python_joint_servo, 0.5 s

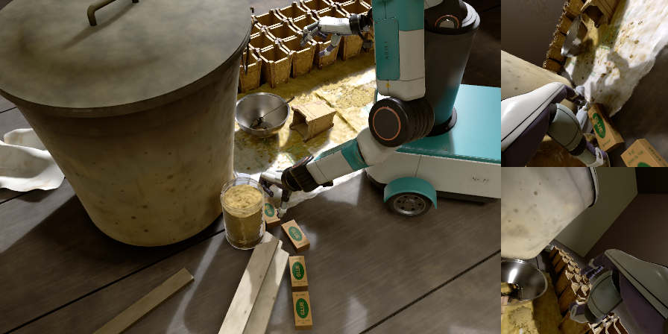R joints 25 58 -88 105 -82 -75 131, 337 -230 252, 57 5 -82, 82 6 57, 56, tips 15 12 122, 23 83 123, 7 83 123, -9 32 78, -18 32 70. L joints 10 34 -30 73 109 -6 -123, 378 263 68, 30 21 -93, -56 83 1, 93, tips 15 9 122, 24 -103 119, 6 -104 123, -9 -31 78, -18 -32 70. Torso joints 5. Camera 183 1193 1204, 18 -67 -72, -98 -22 -4
right.servo_j([0.430, 1.018, -1.538, 1.839, -1.428, -1.309, 2.290])
right.gripper.move(0.056)
right.move_thumb(0.015, 0.012, 0.122)
right.move_index(0.023, 0.083, 0.123)
right.move_middle(0.007, 0.083, 0.123)
right.move_ring(-0.009, 0.032, 0.078)
right.move_little(-0.018, 0.032, 0.070)
left.servo_j([0.166, 0.590, -0.526, 1.282, 1.903, -0.103, -2.149])
left.gripper.move(0.093)
left.move_thumb(0.015, 0.009, 0.122)
left.move_index(0.024, -0.103, 0.119)
left.move_middle(0.006, -0.104, 0.123)
left.move_ring(-0.009, -0.031, 0.078)
left.move_little(-0.018, -0.032, 0.070)
torso.move(0.005)

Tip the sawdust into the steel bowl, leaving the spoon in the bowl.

right.servo_j([0.430, 1.017, -1.538, 1.837, -1.427, -1.308, 2.291])
right.move_thumb(0.015, 0.011, 0.122)
right.move_ring(-0.009, 0.031, 0.078)
right.move_little(-0.018, 0.032, 0.071)
left.servo_j([0.066, 0.896, -0.783, 1.718, 2.130, 0.344, -1.934])
left.move_thumb(0.015, 0.010, 0.122)
left.move_index(0.024, -0.104, 0.119)
left.move_little(-0.018, -0.032, 0.071)
